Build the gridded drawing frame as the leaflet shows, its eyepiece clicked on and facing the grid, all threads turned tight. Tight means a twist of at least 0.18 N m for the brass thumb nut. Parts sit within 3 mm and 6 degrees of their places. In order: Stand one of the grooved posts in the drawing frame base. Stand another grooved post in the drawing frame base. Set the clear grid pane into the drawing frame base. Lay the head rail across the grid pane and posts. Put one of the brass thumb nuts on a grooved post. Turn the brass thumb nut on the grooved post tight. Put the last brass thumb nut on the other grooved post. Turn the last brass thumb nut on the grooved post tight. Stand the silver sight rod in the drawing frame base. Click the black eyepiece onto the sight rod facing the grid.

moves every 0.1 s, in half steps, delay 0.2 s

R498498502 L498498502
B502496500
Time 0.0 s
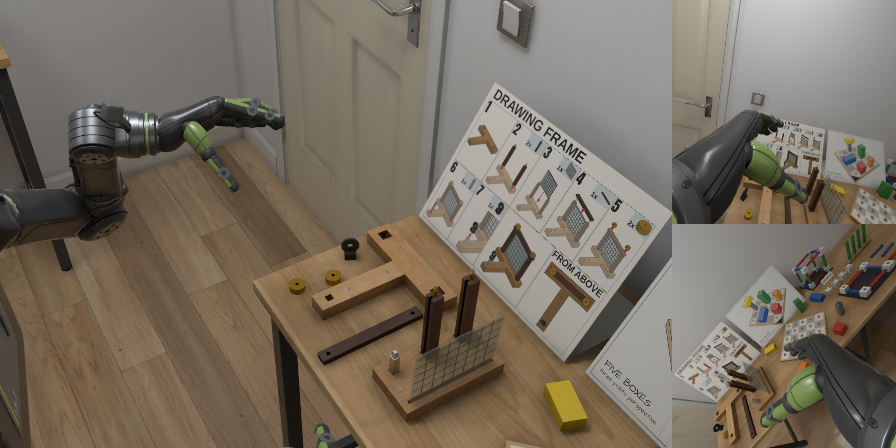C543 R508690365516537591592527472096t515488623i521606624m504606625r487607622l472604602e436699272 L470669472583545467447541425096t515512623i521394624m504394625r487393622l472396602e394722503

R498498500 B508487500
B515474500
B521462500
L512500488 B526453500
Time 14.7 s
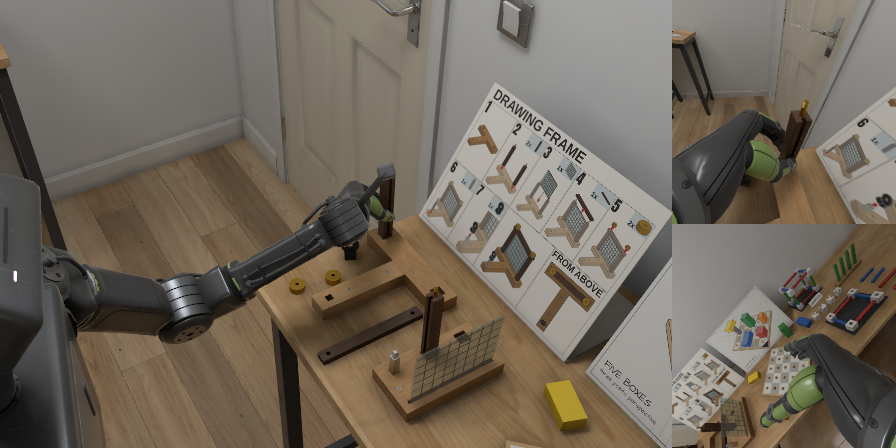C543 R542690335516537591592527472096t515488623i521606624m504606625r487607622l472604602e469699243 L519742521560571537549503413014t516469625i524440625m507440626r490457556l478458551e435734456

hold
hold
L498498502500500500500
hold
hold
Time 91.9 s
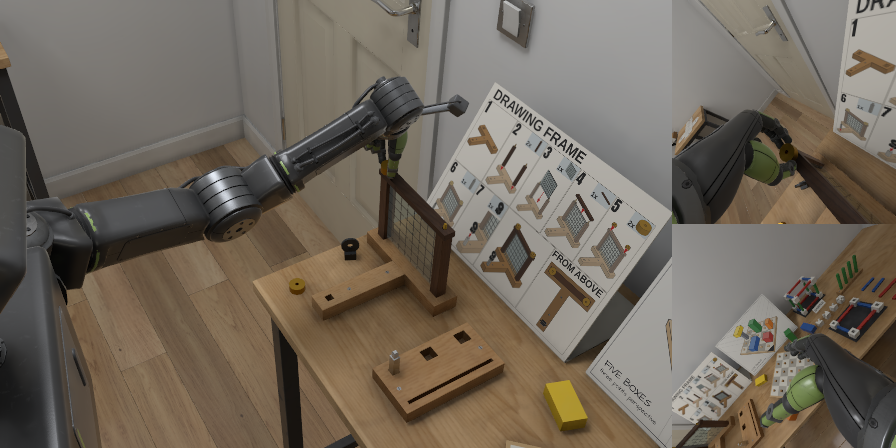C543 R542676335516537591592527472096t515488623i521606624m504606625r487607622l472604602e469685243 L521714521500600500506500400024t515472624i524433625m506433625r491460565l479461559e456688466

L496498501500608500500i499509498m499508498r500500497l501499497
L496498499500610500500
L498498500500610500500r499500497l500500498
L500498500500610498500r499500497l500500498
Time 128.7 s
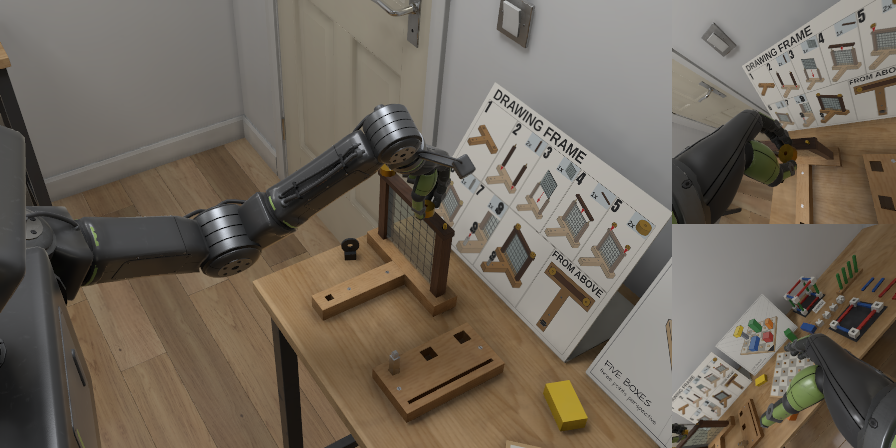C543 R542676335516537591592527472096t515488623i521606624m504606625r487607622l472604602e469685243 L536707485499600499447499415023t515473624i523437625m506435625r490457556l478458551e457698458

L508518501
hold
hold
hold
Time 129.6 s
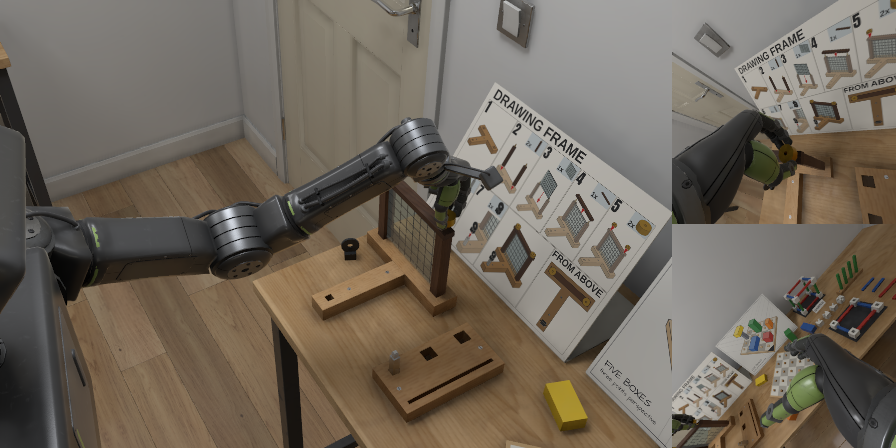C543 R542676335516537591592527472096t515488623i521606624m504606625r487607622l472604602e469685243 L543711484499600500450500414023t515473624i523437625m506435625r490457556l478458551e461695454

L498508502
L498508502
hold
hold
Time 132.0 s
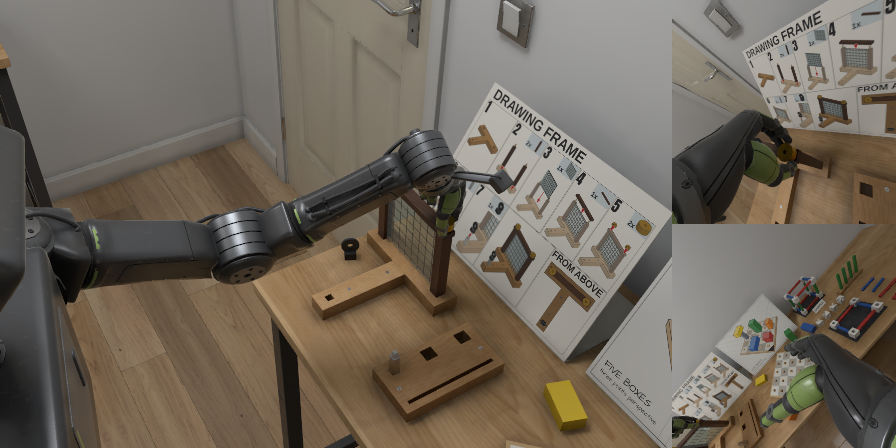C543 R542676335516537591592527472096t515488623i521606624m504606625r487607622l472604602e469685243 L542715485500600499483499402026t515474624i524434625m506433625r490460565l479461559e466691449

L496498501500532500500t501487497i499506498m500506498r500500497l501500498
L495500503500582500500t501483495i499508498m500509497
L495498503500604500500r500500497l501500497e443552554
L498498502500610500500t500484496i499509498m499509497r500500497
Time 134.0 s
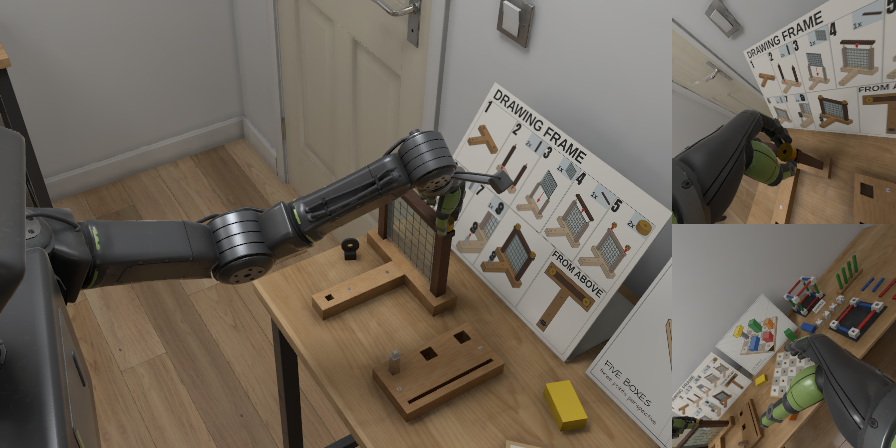C543 R542676335516537591592527472096t515488623i521606624m504606625r487607622l472604602e469685243 L542715485500600499474500403025t515473624i524434625m506432625r490460566l479461559e463695452

L495498503500534500500t502484495i499507498m499507497r500500497l501500497
L495498503498582500500t502484495m500509496
L495498503500604500500t500488497m500508497r500500497l501499497e443550554
L496498501500608500500t499490498i499505499m500507498r500500497
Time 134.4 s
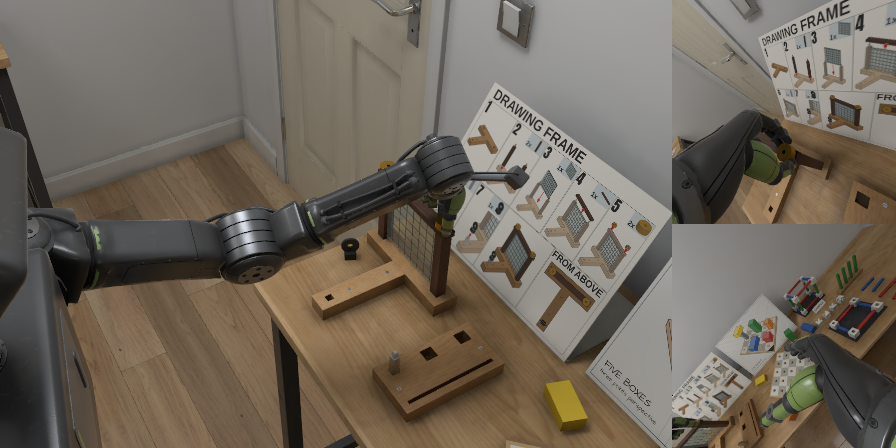C543 R542676335516537591592527472096t515488623i521606624m504606625r487607622l472604602e469685243 L542715484500600500476500403022t516470624i524435625m506432625r490460564l479461557e466691448

L498496502500610500500t499488496m500507497l500500498
L498496500500610500500t499486495i499506498m500508497r500500497l500500498
L498498500500610498500l500500498
L498496502498602498500t499484496i499508498m500510497r500500497l500499498
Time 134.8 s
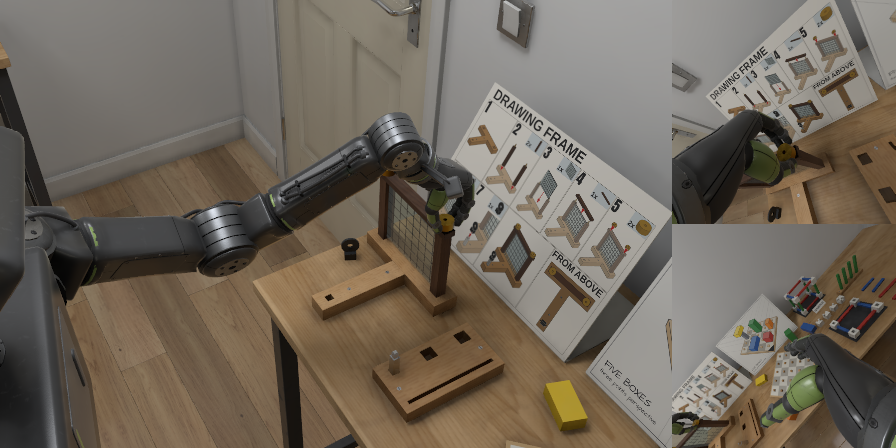C543 R542676335516537591592527472096t515488623i521606624m504606625r487607622l472604602e469685243 L542714485499600500414499449022t517471624i524435625m506433625r491460561l479460555e455699459

L498496502498566498500r499499498l500499498
hold
L498496500t499486496i499505499m500508497r500499499l500499499
Lt498489497i499504499m500507498r500499499l500499499
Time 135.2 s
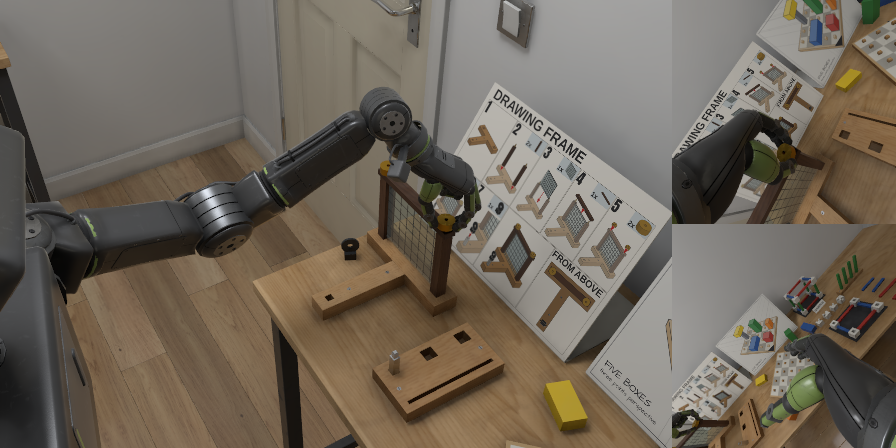C543 R542676336516537591592527472096t515488623i521606624m504606625r487607622l472604602e469685243 L542714485499600500400499505021t516471624i524436625m506433625r490460558l479459552e453694465

Lt499492498i499503499m500505498
L498494502500506498500t500497499i500501499m500502499
L498492502500504498500t500501500i500499500m500499500r500501501l500501501
L498492502500464500500t500503500i500497500m500497500
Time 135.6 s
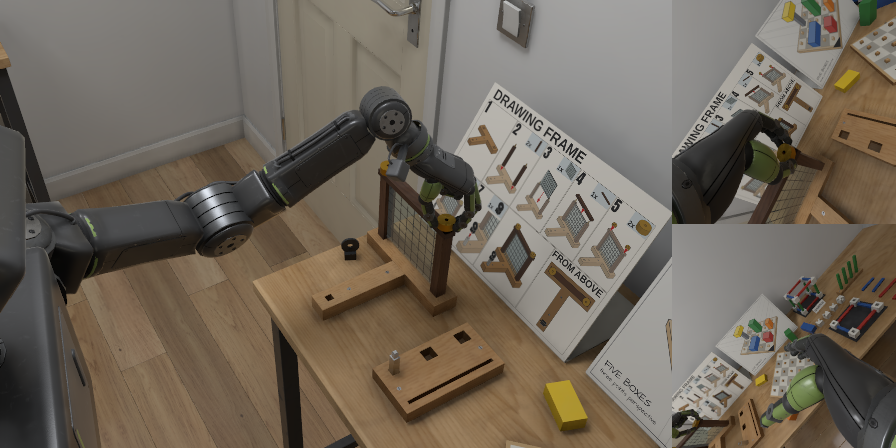C543 R542676335516537591592527472096t515488623i521606624m504606625r487607622l472604602e469685243 L542714485500600500400500506022t516472624i524436625m506433625r490459557l478458551e453694465

L498496500500418500500t500504500i500495500m500496500
L498498498500396500500
L498498498498392500500i500498500m500499500
L498498500500390500500t500502500i500499500r500500502l501501502
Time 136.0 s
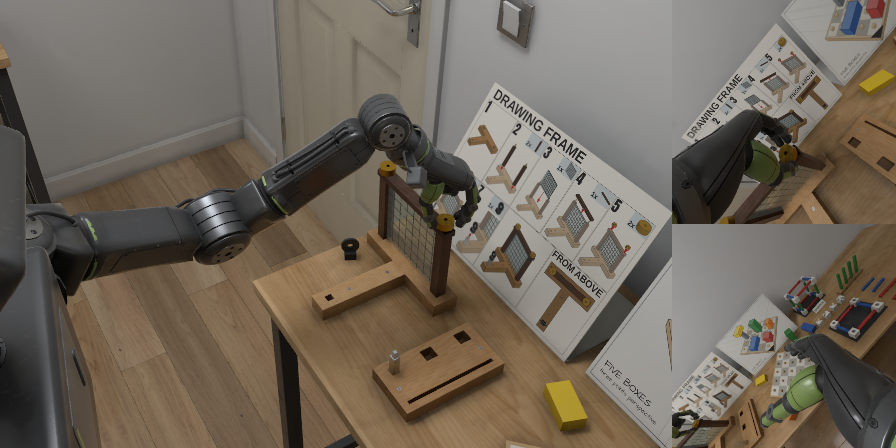C543 R542676336516537591592527472096t515488623i521606624m504606625r487607622l472604602e469685243 L542714485500600500405500469030t516475624i524431625m506429626r490460558l478459552e453697463

L498500500500390500500t499495500i500503501m500506500r500500508l501502508
L498498500500392500500t499495500r500500508
L498498500500398502500i500504500m500505500
L496496499502430502500t500497499i499502499m500502499l500499501
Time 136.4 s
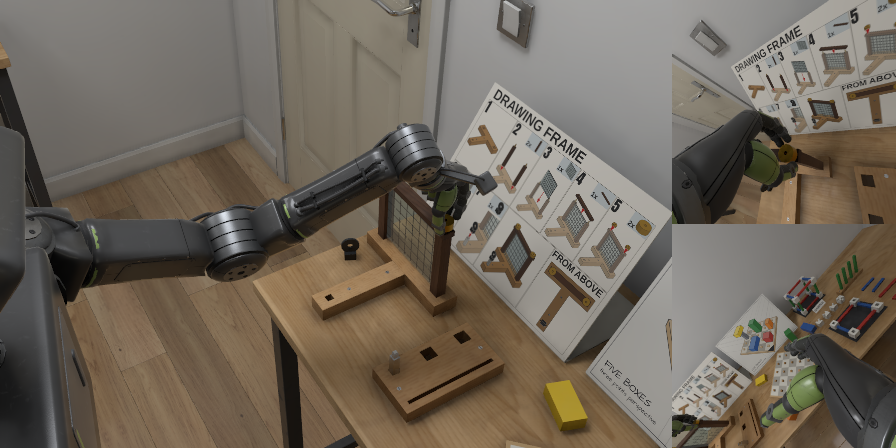C543 R542676335516537591592527472096t515488623i521606624m504606625r487607622l472604602e469685243 L542714485501600499457500410028t515474624i524432625m506432626r490460563l479461557e460697455

L496496499502474502500t501490497i499504498m500505497r500499498l500499498
L496498501500532500500t502485496i499506499m499507497r500500497l501500497
L496498501500578500500i499506499r500500497l501500497
L496498501500600500500t502486496i499507498m500508497r500500497l501500497e445550552
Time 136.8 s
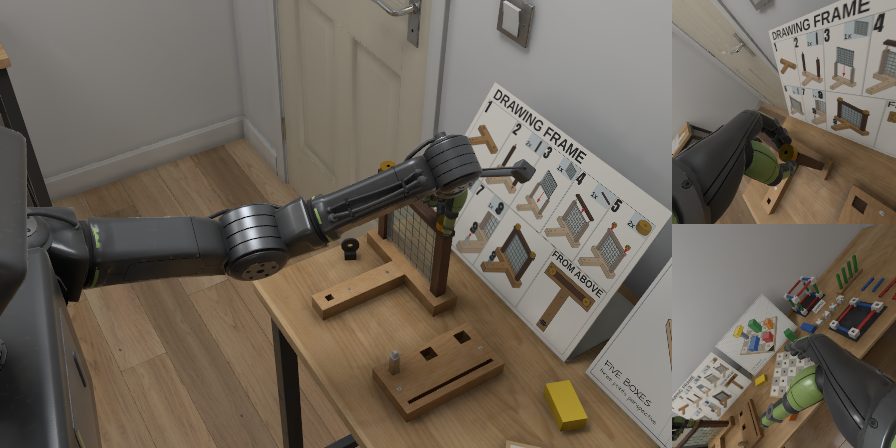C543 R542676335516537591592527472096t515488623i521606624m504606625r487607622l472604602e469685243 L542714485500600500486500401023t515472624i524434625m506433625r490459564l479461558e466690448

L496498501500608500500t501485496i499509498m500509497r500500497
L498498502500610500500t500484495r500500497l500500498
L498498500500608500500r500500497l500500498
L498498500500608500500t499483495l500500498
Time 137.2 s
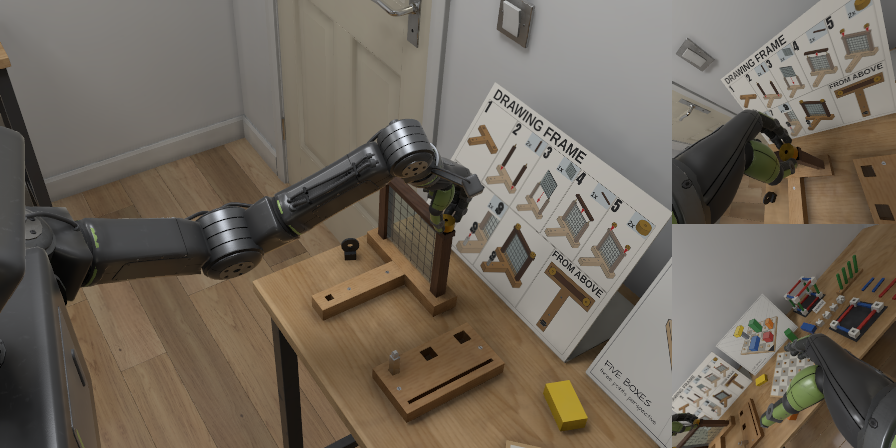C543 R541676335516537591592527472096t515488623i521606624m504606625r487607622l472604602e469685243 L542714485499600500421500439022t517471624i524435625m506435625r491460561l479461555e455698459

L498498500498604498500t499487496i499506498m500507498r500500498
L498498502498574498500t500495499i500502499m500503499r499500500l500500501
L498498500498532498500t501501500i500499500m500499500r500500501
L498498500500472500500t500503500i500497500m500497500
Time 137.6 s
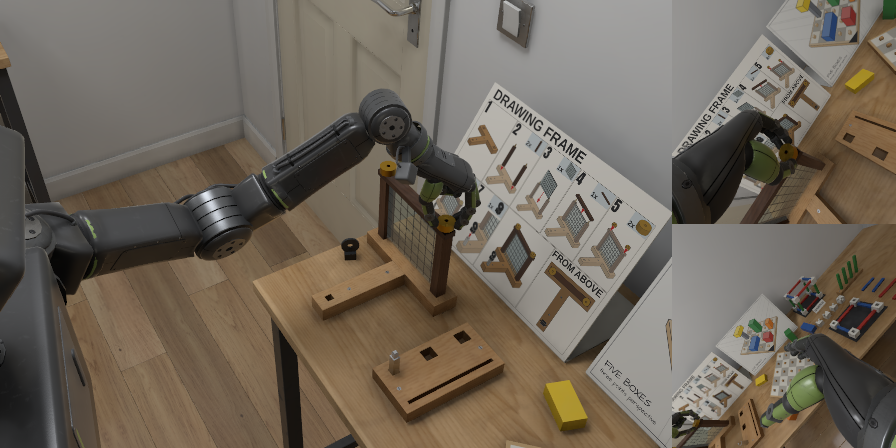C543 R542676335516537591592527472096t515488623i521606624m504606625r487607622l472604602e469685243 L542714485500600500400500500022t516472624i524435625m506434625r491460558l479461553e453695464

L498498500500422500500t500504500i500496500m500496500
L498498500500398500500m500497500
L498498500500392500500i500497500m500498500r500500501l500500501
L498498500500390500500t499501500r500500503l500500502
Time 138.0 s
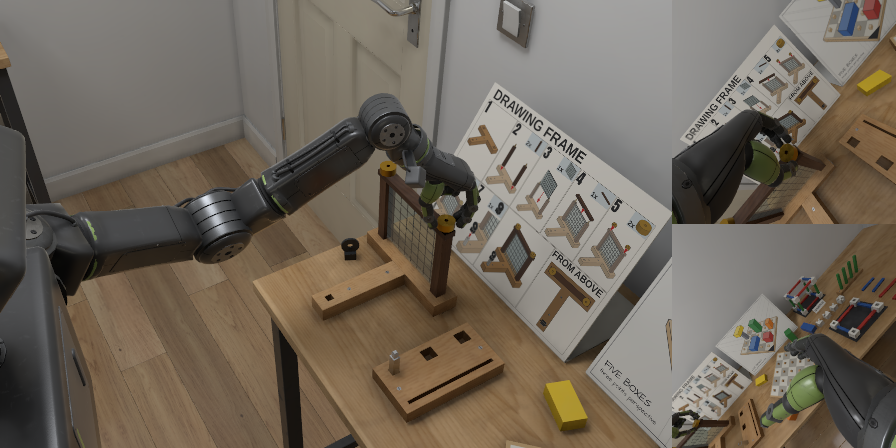C543 R542676335516537591592527472096t515488623i521606624m504606625r487607622l472604602e469685243 L542714485500600500408500462030t517476624i524430625m505430625r491460560l479461554e453698462

L498498500500390500500t498496500i500504500m501505500r499500506l500500505
L498498500500392500500
L498496500502396500500t499496500i500505500
L496496499502426502500i499500500m500501499
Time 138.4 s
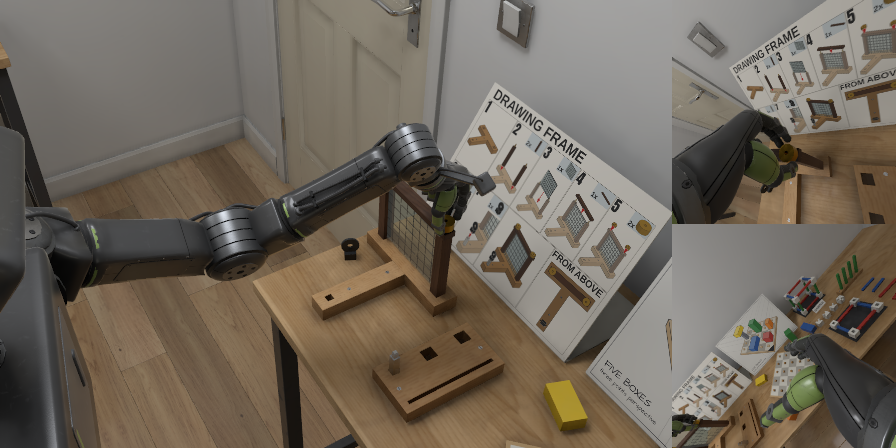C543 R542676335516537591592527472096t515488623i521606624m504606625r487607622l472604602e469685243 L542714485501600499455499411028t515475624i524431625m506432625r490460564l479461558e459697455

L496496499502468502500t501491498i499502499m500504498r500500498l501500499
L496498501500526500500t502485495i499505498m499508496r500500497l501500497
L495498503500574500500t502484495i499507498m499510496
L495498503500600500500t501484495i499508498m499511496r500500497l501500497
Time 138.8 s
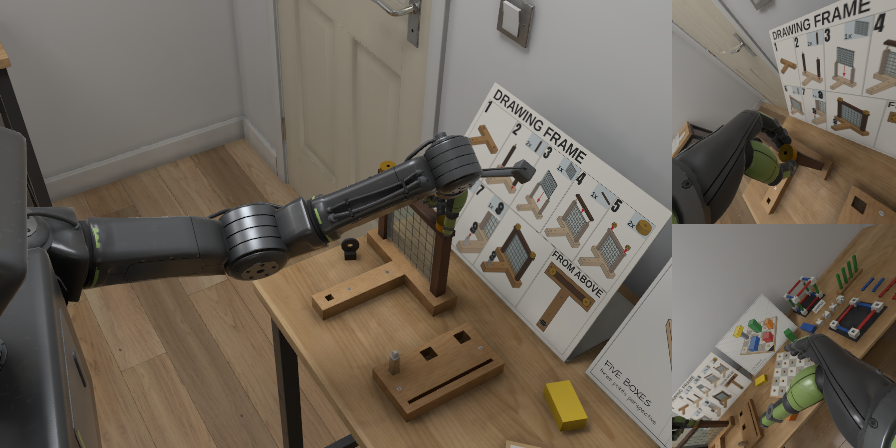C543 R542676335516537591592527472096t515488623i521606624m504606625r487607622l472604602e469685243 L542714484500600500493500400024t515472624i523434625m507432625r490460565l479461559e468688447

L496498501500606500500t500485496r500500497e447534554
L498498502500608500500m500510497l500500498
L498498502500610500500r500499497l500500498
L498498502500610500500
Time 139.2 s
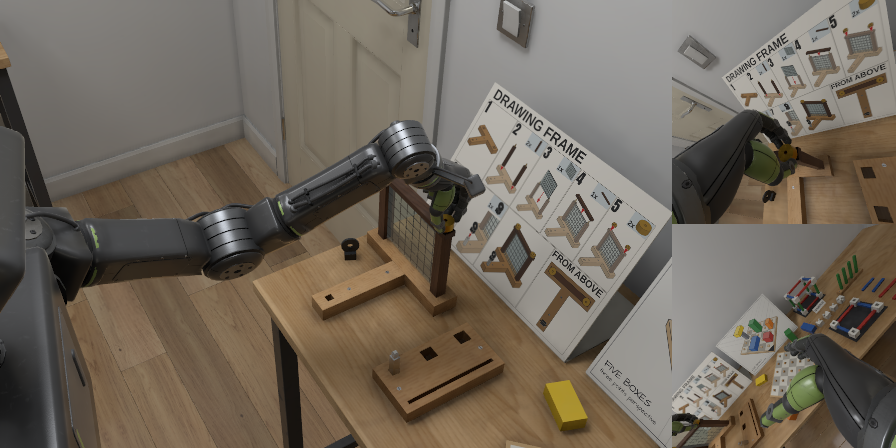C543 R541676335516537591592527472096t515488623i521606624m504606625r487607622l472604602e469685243 L542714485500600500429500429022t517472624i523435625m505434625r490460561l479461555e458698456

L498498502500606498500t499484496i500506499m500509497r500499497l500499498
L498496502498574498500
L498496500498530498500
Lt498486496m500508497r500499499l500499499
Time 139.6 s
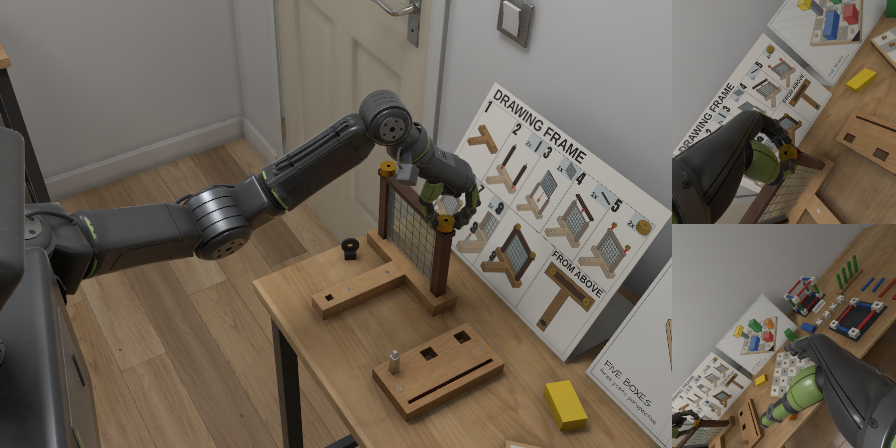C543 R542676335516537591592527472096t515488623i521606624m504606625r487607622l472604602e469685243 L542714485500600500400500502022t517472624i523435625m506434625r490459557l478460552e453694465

Lt497490497i499504499m500507498
Lt498492498i500503499m500506498
L498498502500506500500t500496499i500501500m500503499
L498500502500508500500t501500500i500499500m500499500r500501500l500501501
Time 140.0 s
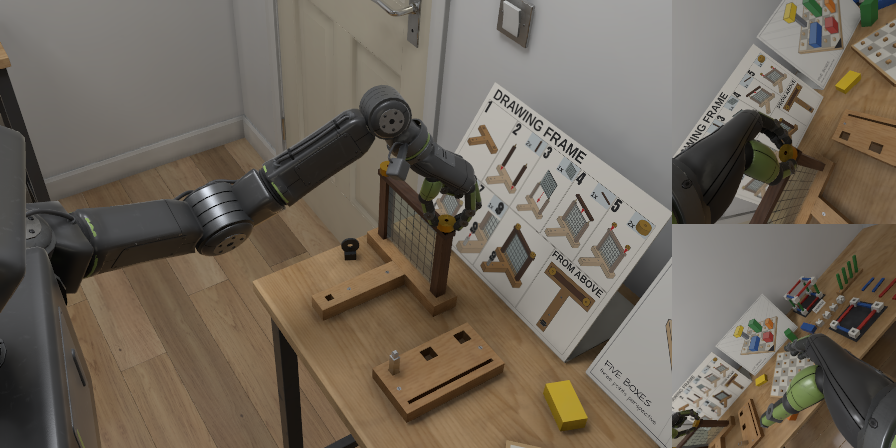C543 R542676335516537591592527472096t515488623i521606624m504606625r487607622l472604602e469685243 L542714484500600500400500505023t516472624i523435625m506434626r490458557l478459552e453694465

L498500502498472500500t501502500i500497500m500497500
L496500501498424502500t500504500i500495500m500495500
L496500499500398500500
L498498500500392500500i500498500r500500501
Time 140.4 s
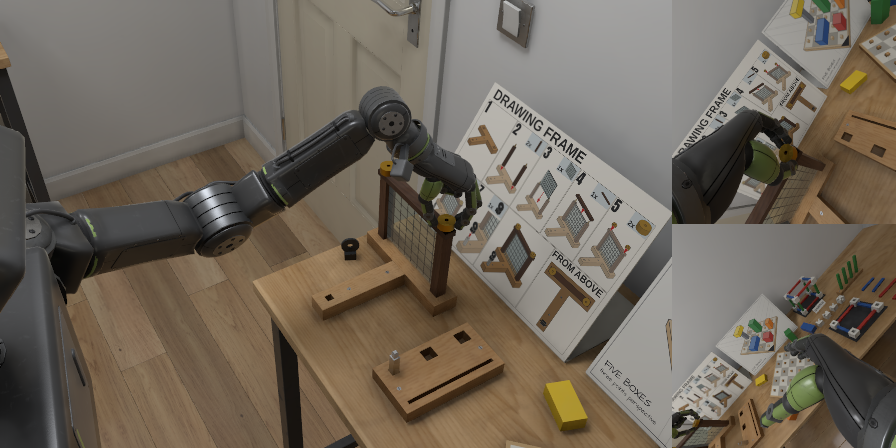C543 R542676335516537591592527472096t515488623i521606624m504606625r487607622l472604602e469685243 L542714485500600499400500491027t517474624i524433625m506431626r490459557l478460552e453694465

L498498498500392500500t499501500i500499500r500500504l501501503
L500496500500392500500t499496500i500503500m501505499r500501509l501501507
L498496500502392500500t499495500i500504500m501506499
L498496500502394502500i500504500m500506500r500500505
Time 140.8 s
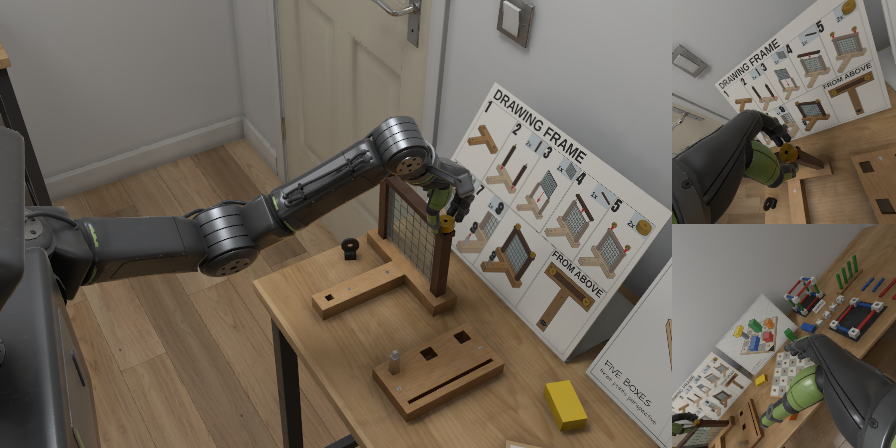C543 R542676335516537591592527472096t515488623i521606624m504606625r487607622l472604602e469685243 L542714485500600499436499423033t516477624i524430625m506428626r490460560l478460554e456698458

L496496499502422502500i500501500m500501500
L496496499502462500500t501491498i499503499m500503499r500499498l500500499
L496498501500522500500t502484495i499507498m500507496r500500497l501500497
L496498501500576500500
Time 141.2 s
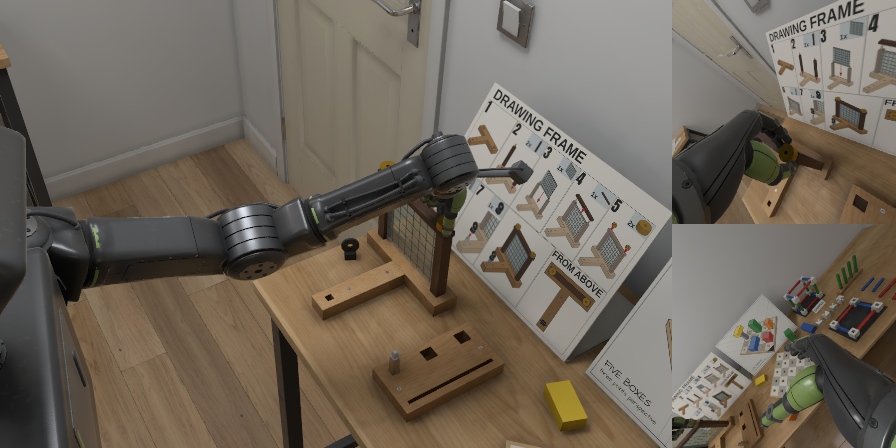C543 R542676335516537591592527472096t515488623i521606624m504606625r487607622l472604602e469685243 L542714485501600500496500400025t515473624i524433625m506433626r490460566l479461559e468688447

L495498503500602500500t501489497m499507497r500500497l501499497
L496498501500608500500t500487497m499508498r500500497
L498498502500608500500t500485496i499508498r500500497l500500498e453516551
L498498500500610500500t500483495i499509498m500509497r500500497l500500498
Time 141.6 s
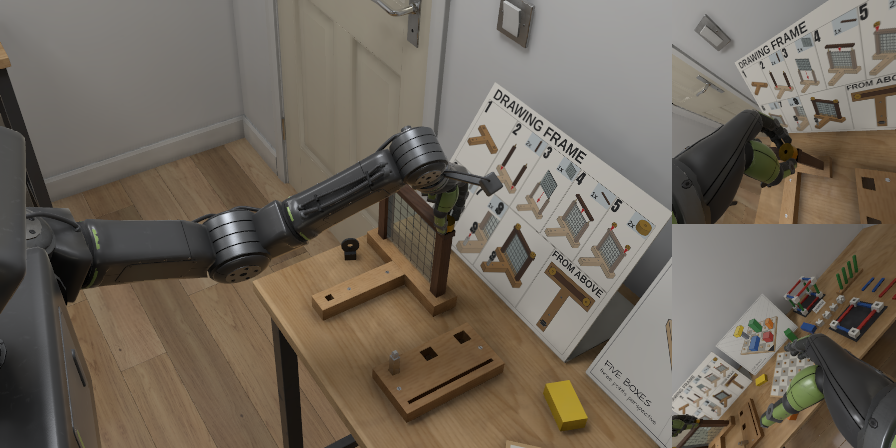C543 R541676335516537591592527473096t515488623i521606624m504606625r487607622l472604602e469685243 L542714485500600500444500417023t516471624i524434625m506433625r490460562l479460556e461696453

L498498500500610500500l500500498
L498498502498606500500t500486496i499507498m500507497r500500498
L498496502498578498500t500494498i500503499m500503499r499500500
L498496502498538498500t500501500i500499500m500499500r500500501l500500501
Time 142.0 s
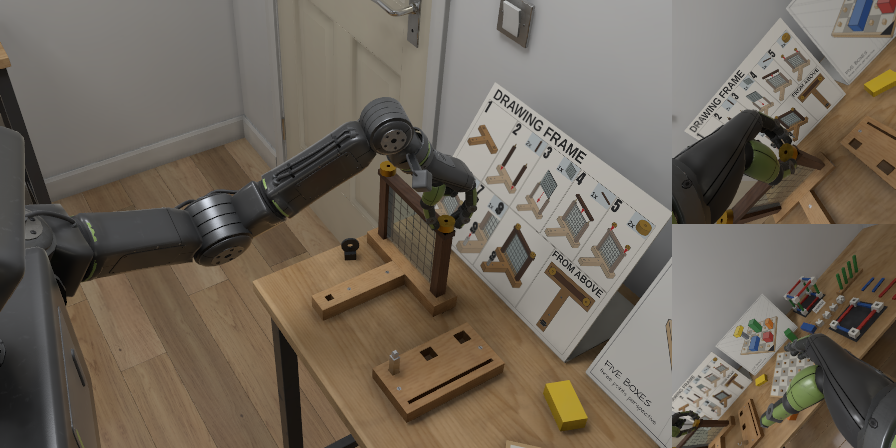C543 R542676335516537591592527472096t515488623i521606624m504606625r487607622l472604602e469685243 L542714485499600500402499482022t516471624i524434625m506434625r491460559l479460553e453697463

L498498500498478498500t500502500i500497500m500497500
L498498500500424500500t500503500i500496500m500496500
L498498500500398500500
L498496500500392500500t500502500r500500501l500500501
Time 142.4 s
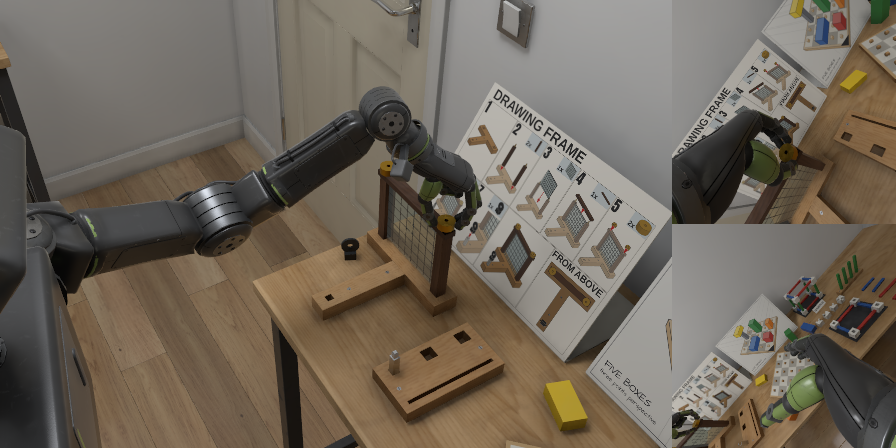C543 R542676336516537591592527472096t515488623i521606624m504606625r487607622l472604602e469685243 L542714485500600499400500491027t516474624i524432625m506431625r491460560l479460554e453694465

L498498498500392500500t499502500m500499500r500500502l500500502
L500498500500392500500t499497500i500502500m500503500r499500506l500501505
L498498500500390500500t499496500i500504500m500505500
L498496500500392500500
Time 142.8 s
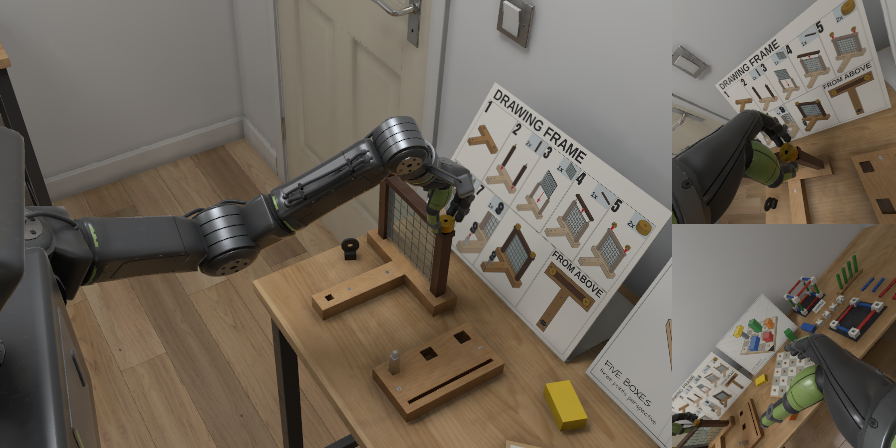C543 R542676335516537591592527472096t515488623i521606624m504606625r487607622l472604602e469685243 L542714485500600499436500423032t516476624i524430625m506429625r491460561l478460555e456698458

L496496499502422500500t499500500i500501500m500501500
L496496499502464502500t501495499i500501500m500502499
L496498501500522502500t501487497i499504499m500506498r500500497l501500498
L496498501500574500500t502482495i499507498m500508497
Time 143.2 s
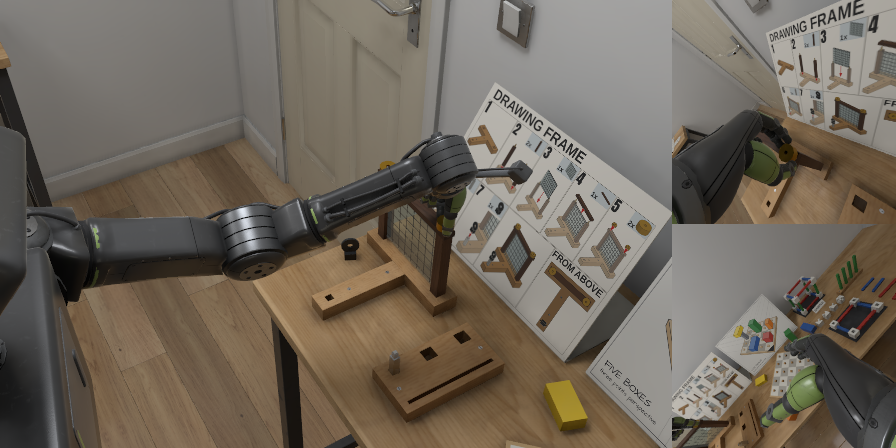C543 R542676335516537591592527472096t515488623i521606624m504606625r487607622l472604602e469685243 L542714485501600500495500400026t515474624i524433625m506433625r490460566l478461559e467689448

L495500503500602500500t501484496m500509497r500500497l501499497
L495500503500608500500i499509498m500510497r500500497e445536554
L498498502500608500500l501499498
L498498500500610500500t500484495r500500497l500500498
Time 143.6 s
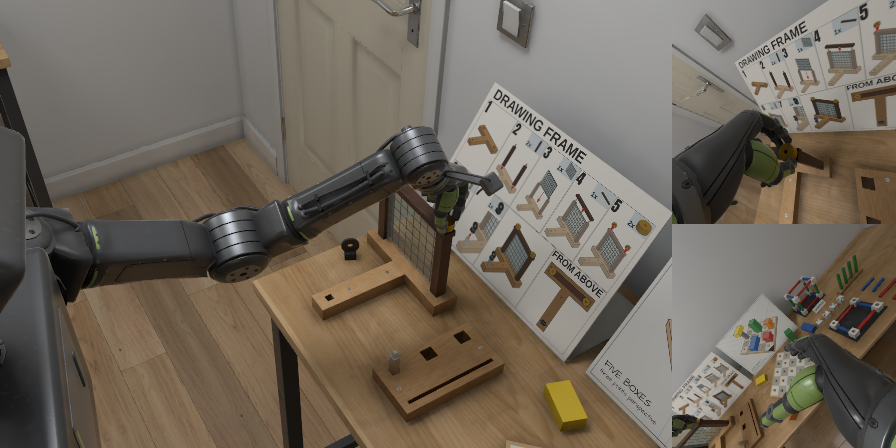C543 R541676335516537591592527473096t515488623i521606624m504606625r487607622l472604602e469685243 L542714485500600500444500417022t517471624i524434625m506433625r490460563l479460556e461696453

L498500500500610500500i499507498l500500498
L498498502498606498500r500499497l500500498
L498498502498574498500
Lt499484495r500499498l500499498
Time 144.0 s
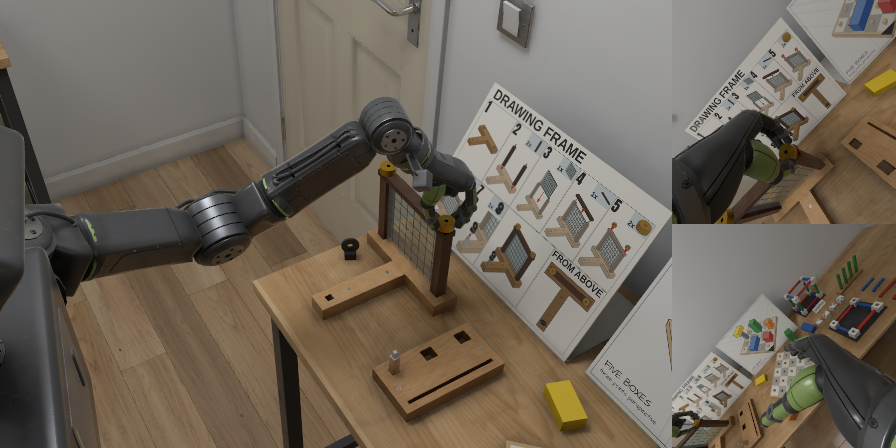C543 R542676335516537591592527472096t515488623i521606624m504606625r487607622l472604602e469685243 L542714485499600500402499482022t517471624i524434625m506434625r490460559l479460554e453697463

hold
L498498500
Lt499486496i499506498m500508497r500499499l500499499
L498498500500506500500t500494499i500503500m500503499
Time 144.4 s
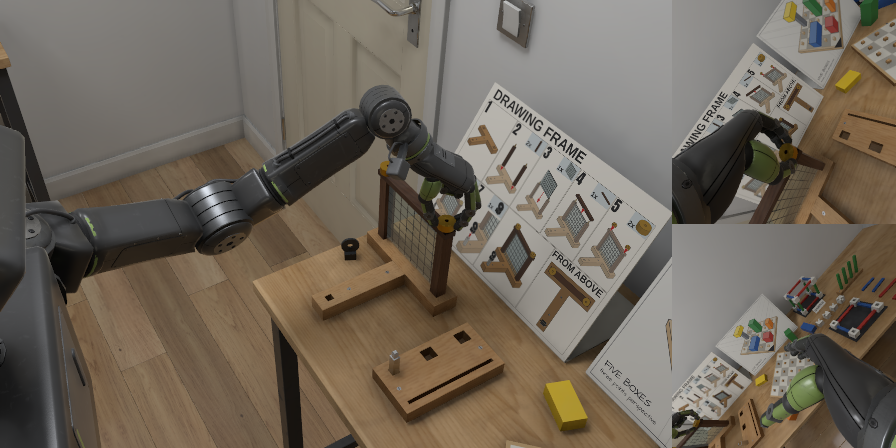C543 R542676335516537591592527472096t515488623i521606624m504606625r487607622l472604602e469685243 L542714485500600500400500504022t516471624i524434625m506434625r490459557l478459552e453693465

L498498498500508500500t500501500i500499500m500499500r500500501l500500501
L498500500498472500500t500503500i500497500m500497500r500501501l500501501
L498500500498426500500t500504500i500495500m500496500
L498500500500400500500
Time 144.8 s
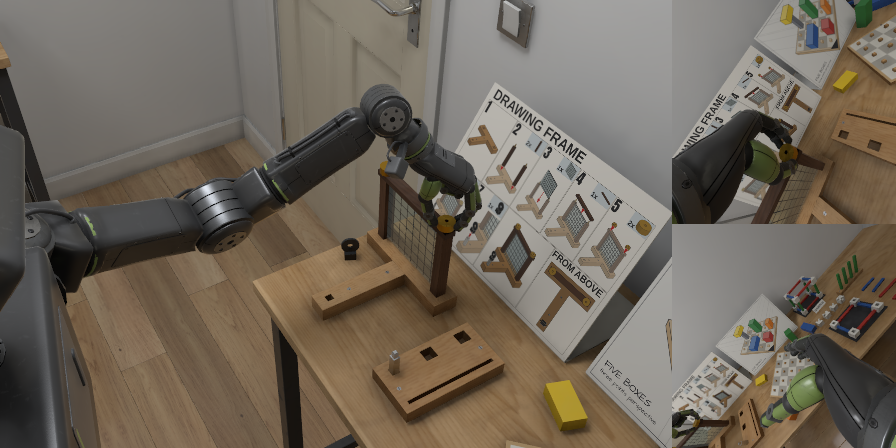C543 R542676335516537591592527472096t515488623i521606624m504606625r487607622l472604602e469685243 L542714485500600500400500505025t517473624i524433625m506433626r490459557l478458552e453693465

L498496500500392500500t500502500i500499500m500498500r500500502l501500501
L498496500500392500500t499502500i499500500r500500504l501502503
L498496500502392500500t499496500i499503500m500504500r500500508l501502507
L498498500502390500500i500504500m500505500
